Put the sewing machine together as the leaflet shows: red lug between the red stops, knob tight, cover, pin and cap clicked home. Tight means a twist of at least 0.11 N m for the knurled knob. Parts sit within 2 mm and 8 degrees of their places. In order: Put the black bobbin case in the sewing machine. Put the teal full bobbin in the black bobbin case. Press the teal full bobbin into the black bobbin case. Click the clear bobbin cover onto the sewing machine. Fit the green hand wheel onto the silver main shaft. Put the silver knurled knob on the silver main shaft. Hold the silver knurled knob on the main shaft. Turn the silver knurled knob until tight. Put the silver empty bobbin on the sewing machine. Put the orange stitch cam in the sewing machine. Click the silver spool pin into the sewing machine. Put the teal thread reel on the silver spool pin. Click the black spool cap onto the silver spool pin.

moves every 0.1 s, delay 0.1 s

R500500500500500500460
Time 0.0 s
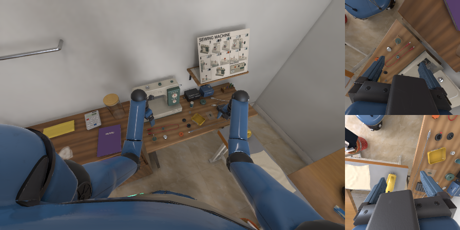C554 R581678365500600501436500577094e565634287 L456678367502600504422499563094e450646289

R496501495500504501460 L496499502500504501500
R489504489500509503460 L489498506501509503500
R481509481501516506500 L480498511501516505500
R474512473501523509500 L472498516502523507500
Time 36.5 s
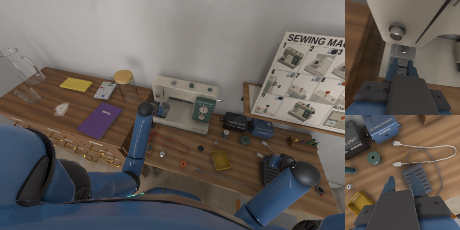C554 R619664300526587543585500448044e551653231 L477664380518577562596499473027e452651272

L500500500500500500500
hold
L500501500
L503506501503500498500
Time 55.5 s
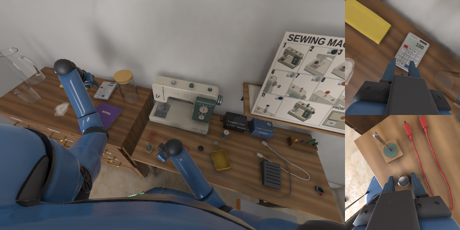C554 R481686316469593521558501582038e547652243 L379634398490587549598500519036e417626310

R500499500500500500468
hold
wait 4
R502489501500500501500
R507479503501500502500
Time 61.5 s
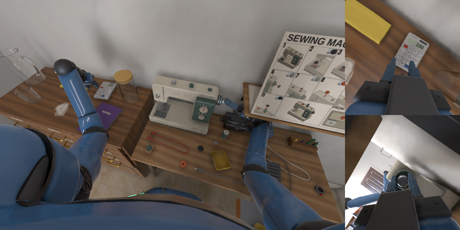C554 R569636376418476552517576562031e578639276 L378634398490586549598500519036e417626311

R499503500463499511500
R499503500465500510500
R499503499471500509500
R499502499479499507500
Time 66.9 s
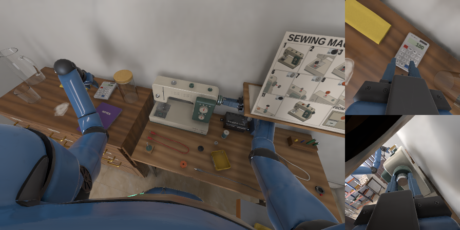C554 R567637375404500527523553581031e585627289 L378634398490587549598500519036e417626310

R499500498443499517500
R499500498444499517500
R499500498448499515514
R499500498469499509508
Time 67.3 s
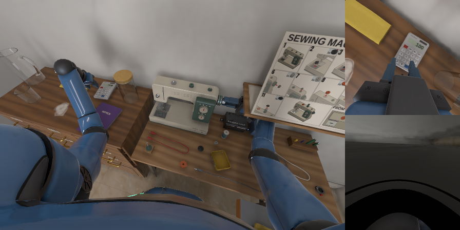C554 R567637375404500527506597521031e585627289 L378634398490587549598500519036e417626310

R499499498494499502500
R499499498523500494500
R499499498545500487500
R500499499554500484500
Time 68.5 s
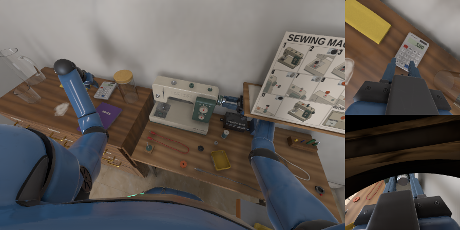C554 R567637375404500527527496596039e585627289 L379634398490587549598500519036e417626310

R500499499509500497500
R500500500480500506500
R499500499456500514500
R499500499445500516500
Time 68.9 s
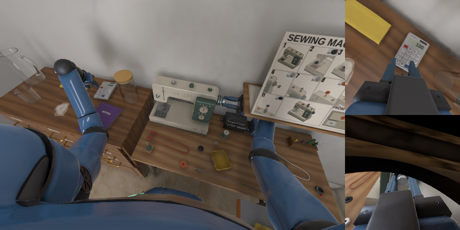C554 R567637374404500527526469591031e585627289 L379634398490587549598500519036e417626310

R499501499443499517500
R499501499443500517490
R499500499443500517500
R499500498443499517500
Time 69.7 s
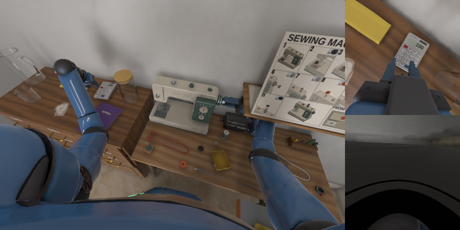C554 R567637375404500527503599511031e585627289 L378634398490587549598500519036e417626310

R499499498495499502500
R499499498523500494500
R500499499545500487500
R500500499554500484500
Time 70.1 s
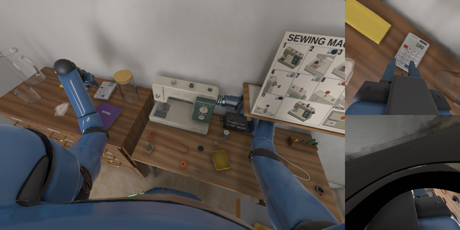C554 R567637375404500527500600499042e585627289 L378634398490587549598500519036e417626310

R500500500555500484500
R500500500555500484500
R500499500555500484500
R500499500555500483500
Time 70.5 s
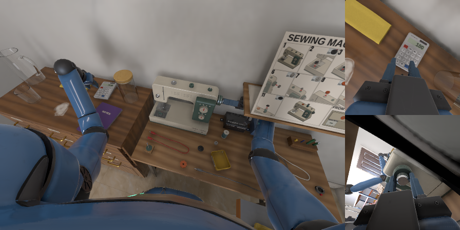C554 R567637374404500527520566572039e585627289 L378634398490587549598500519036e417626310

R500499500555500483500
R500499500555500484500
R500500500552500485485
R500500500534500490500
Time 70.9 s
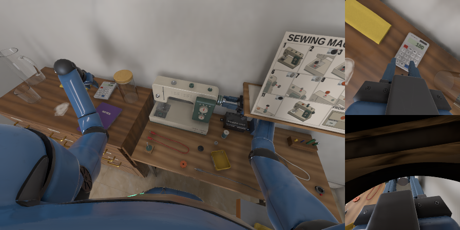C554 R567637375404500527527486595039e585627289 L378634398490587549598500519036e417626310

R500500499513500496500
R500500499503500499500
R500500499
hold
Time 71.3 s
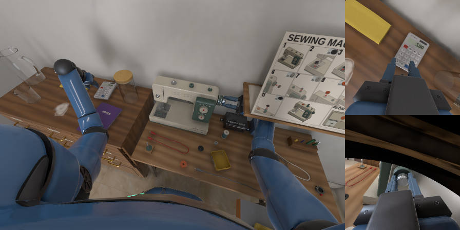C554 R567637374404500527524454586031e585627289 L378634398490587549598500519036e417626310

hold
R500500499500500500490
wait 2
R500500499476500507500
R500500499452500514500
R500500499444500517500
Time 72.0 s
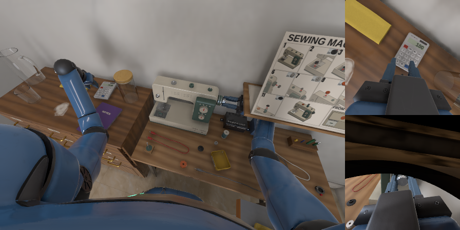C554 R567637375404500527526478594031e585627289 L378634398490587549598500519036e417626310

R500500499443500517500
R500500499443500517500
R500500499443500517500
R500500499442500517500
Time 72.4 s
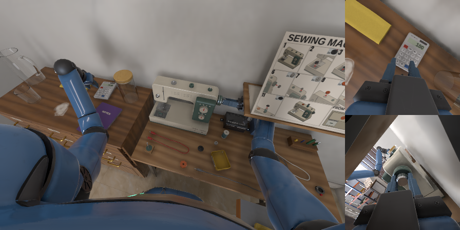C554 R567637375404500527521562576031e585627289 L378634398490587549598500519036e417626310

R500500498443500517500
R500500498443500517500
R500500498447499516514
R500499498468499510508
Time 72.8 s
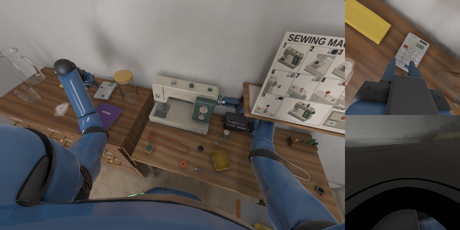C554 R567637375404500527503599512031e585627289 L378634398490587549598500519036e417626310

R500499498494500502500
R500499499523500493500
R500500500544500487500
R500500501553500484500
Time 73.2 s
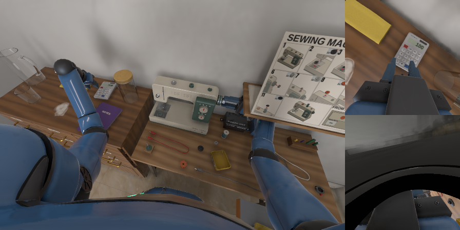C554 R567637374404500527502600509039e585627289 L378634398490586549598500519036e417626311

R500500500555500484500
R500499500556500484500
R500499500556500484500
R500499500555500483500
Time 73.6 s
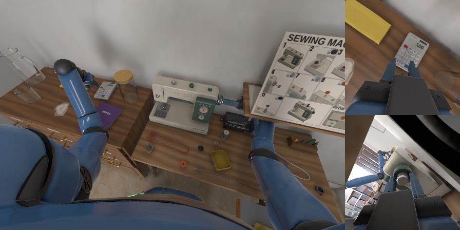C554 R567637375404499527522558579039e585627289 L378634398490587549598500519036e417626310

R500500499555500483500
R500500499555500484500
R500500500551500485485
R500499500533500490500
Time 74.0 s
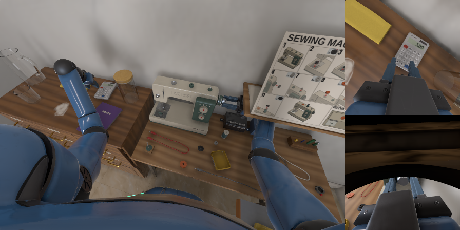C554 R567637374404500527526475593039e585627289 L378634398490587549598500519036e417626310

R500499500510500497500
R500500500480500506500
R500500500455500513500
R499500499445500516500
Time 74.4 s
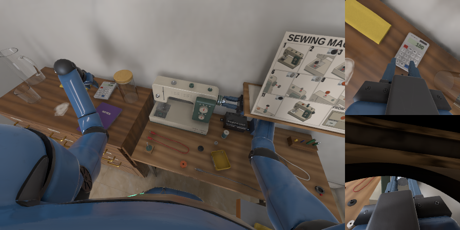C554 R567637375404500527526479594031e585627290 L378634398490587549598500519036e417626310

R499500499444500517500
R499500499443500517500
R499500499443500516490
R499500499444500516500
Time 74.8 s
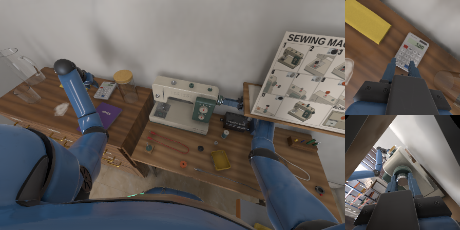C554 R567637375404500527521563575031e585627289 L378634398490587549598500519036e417626310

R499500498444500517500
R499500498443500517500
R499500498448499515514
R499500498469499509508
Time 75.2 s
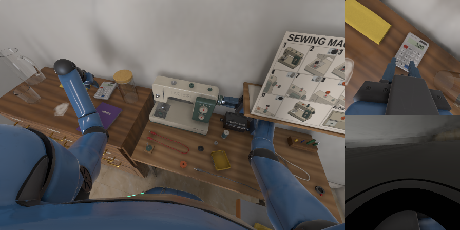C554 R567637375404500527500600501031e585627289 L378634398490587549598500519036e417626310

R499499498494500502500
R499499498523500493500
R499499498545499487500
R500499499554499484500
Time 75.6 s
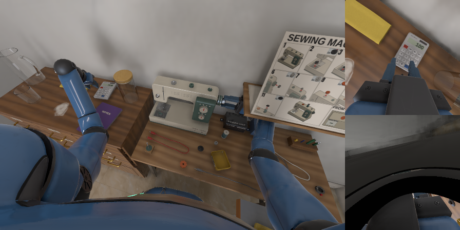C554 R567637374404500527500600498044e585627289 L378634398490587549598500519036e417626310

R500500500556500484500
R500500500556500484500
R500500500555500484500
R500499500555500483500
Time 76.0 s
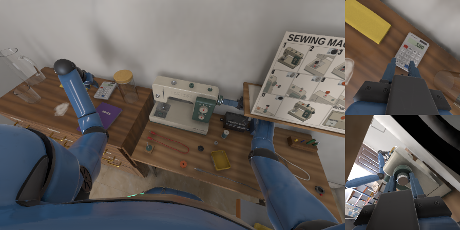C554 R567637374404500527521558579039e585627289 L378634398490587549598500519036e417626310

R500499500555501483500
R500500500555500484500
R500500500551500485485
R500499500533500490500
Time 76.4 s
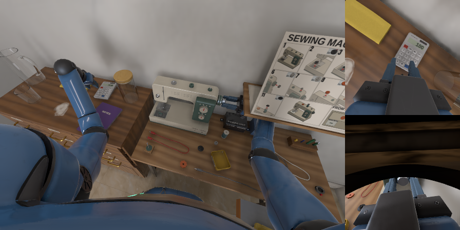C554 R567637375404500527526475593039e585627289 L379634398490587549598500519036e417626310

R500500499514500496500
hold
R500500499
hold
R500500499500500500492
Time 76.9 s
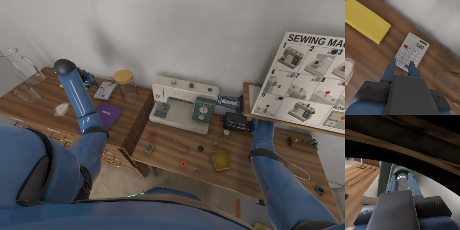C554 R567637375404500527524454586030e585627289 L378634398490587549598500519036e417626310

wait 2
R500500499476500507500
R500500499452500514500
R500500499443500517500
R500500499442500517500
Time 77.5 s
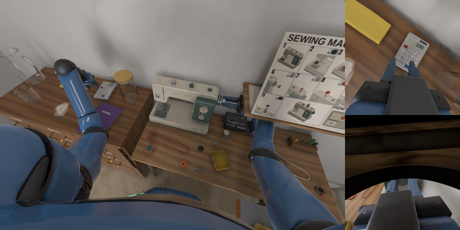C554 R567637375404500527527500596030e585627289 L379634398490587549598500519036e417626310

R500500499443500517500
R500500499443500517500
R500500498442500517500
R500500498442500517500
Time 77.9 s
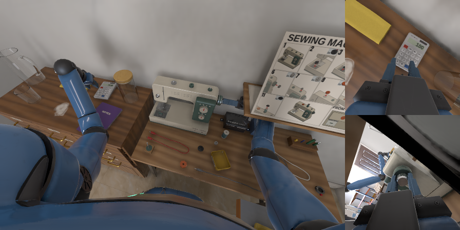C554 R567637375404500527519570569030e585627289 L378634398490587549598500519036e417626310

R500500498443500517500
R500500498447499516514
R500499498467499510508
R500499498494500502500
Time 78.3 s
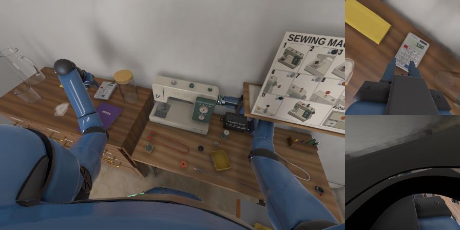C554 R567637375404500527496599487031e585627289 L379634398490587549598500519036e417626310

R500499499523500493500
R500500500544500487500
R500500500553500484500
R500500500555500484500
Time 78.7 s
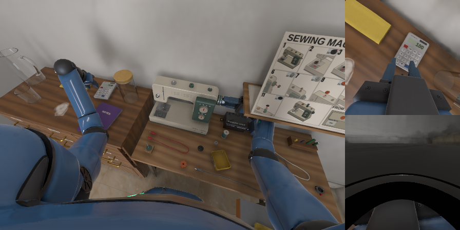C554 R567637375404500527505598518038e585627289 L378634398490586549598500519036e417626311

R500499500555500484500
R500499500555500484500
R500500500555500483500
R500500500555500483500
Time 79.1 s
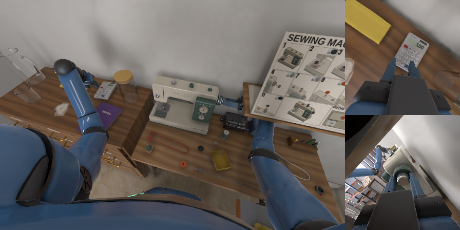C554 R567637375404500527525539589038e585627289 L378634398490587549598500519036e417626310

R500500500555500484500
R500499500552500485485
R500499499534500490500
R500500499510500497500
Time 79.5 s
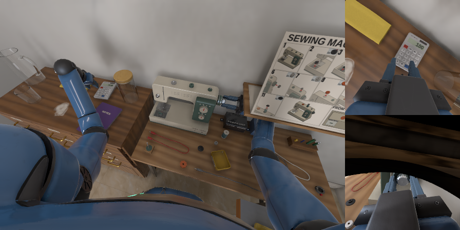C554 R567637375404500527525467591038e585627289 L378634398490587549598500519036e417626310

R500500500480500506500
R500500499455500513500
R500500499445500516500
R500500499443500517492
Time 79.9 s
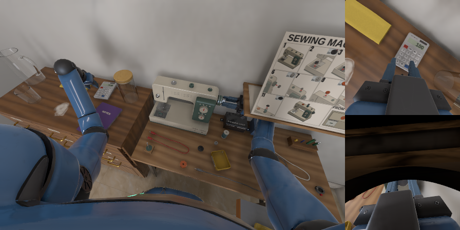C554 R567637375404500527527500596030e585627289 L378634398490587549598500519036e417626310

R500500499442500517500
R500500499443500517500
R499500499443500517500
R499500498443500517500
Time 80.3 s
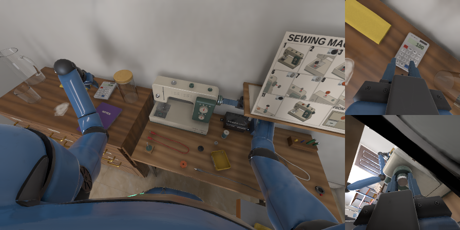C554 R567637375404500527517578560030e585627289 L378634398490587549598500519036e417626310

R499500498444500517500
R499500498448500516515
R500500498468500510508
R500499498494500502500
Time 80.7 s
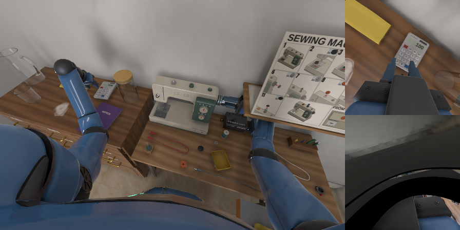C554 R566637375404500527496599487030e585627289 L378634398490587549598500519036e417626310

R500499498523500493500
R500499499545500487500
R500500500553500485500
R500500500555500484500
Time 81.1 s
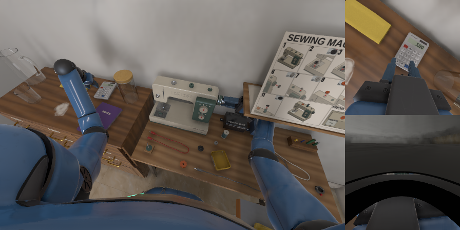C554 R566637375404500527508596528038e585627289 L378634398490586549598500519036e417626311

R500500500556500483500
R500500500555500483500
R500499500555500484500
R500499500555500484500
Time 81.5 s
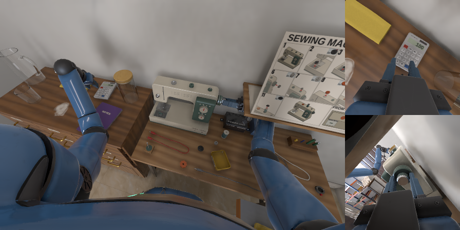C554 R566637375404500527525539589038e585627289 L378634398490587549598500519036e417626310

R500500500555500484500
R500500500552500484486
R500499500534500490500
R500499499513500496500
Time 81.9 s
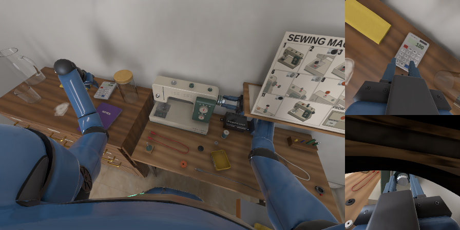C554 R566637375404500527524460588038e585627289 L378634398490587549598500519036e417626310

R500500499503500499500
R500500499
hold
R500500499500500500491
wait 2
R500500499476500507500
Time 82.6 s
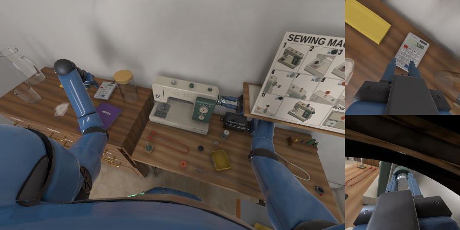C554 R566637375404500527524454586030e585627289 L378634398490587549598500519036e417626310

R500500499452500514500
R499500499443500517500
R499500499443500517500
R499500499443500517500
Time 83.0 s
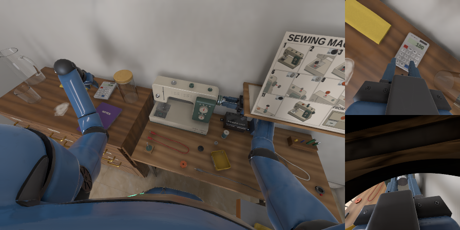C554 R566637375404500527527511596030e585627289 L378634398490587549598500519036e417626310

R499500499442500517500
R499500499443500517500
R499500498443500517500
R499500498443499517500
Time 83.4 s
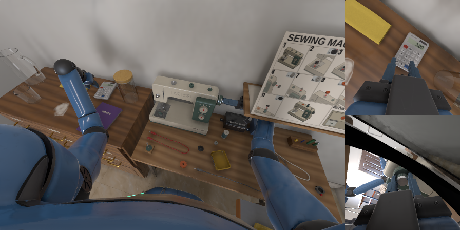C554 R566637375404500527517578560030e585627289 L378634398490587549598500519036e417626310

R499500498447499516514
R499499499468499509508
R499499499494499502500
R499499499522500493500
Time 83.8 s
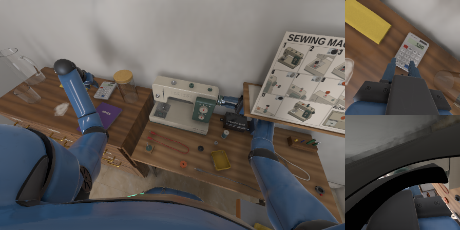C554 R566637375404500527496599485030e585627289 L378634398490587549598500519036e417626310

R500500499544500487500
R501500499554500484500
R501499500555500484500
R500499500555500484500
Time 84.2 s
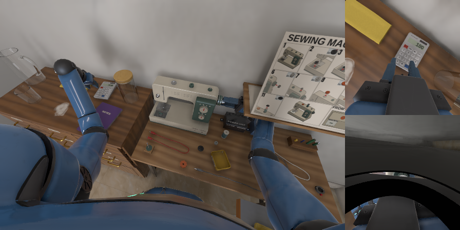C554 R566637375404500527508596528038e585627289 L379634398490587549598500519036e417626311

R500500500555500484500
R500500500555500483500
R500499500555500483500
R500499500556500484500
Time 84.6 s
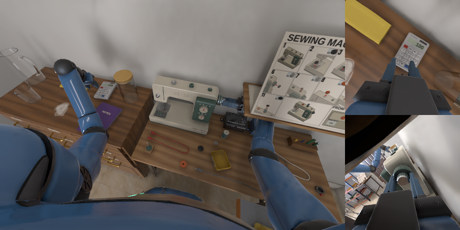C554 R566637375404500527525539589038e585627289 L378634398490587549598500519036e417626310

R500500500552500485485
R500500500533500490500
R500500499510500497500
R500500499480500506500
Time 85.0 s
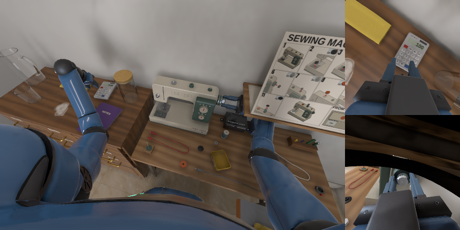C554 R566637375404500527524457587038e585627289 L378634398490587549598500519036e417626310

R500500499455500513500
R499500499445500516500
R499500499443500517500
R499500499443500517490
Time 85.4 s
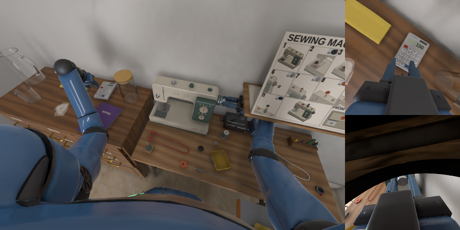C554 R566637375404500527527511596031e585627289 L378634398490587549598500519036e417626310

R499500499443500517500
R499500499443500517500
R499500499443500517500
R499500499443500517500
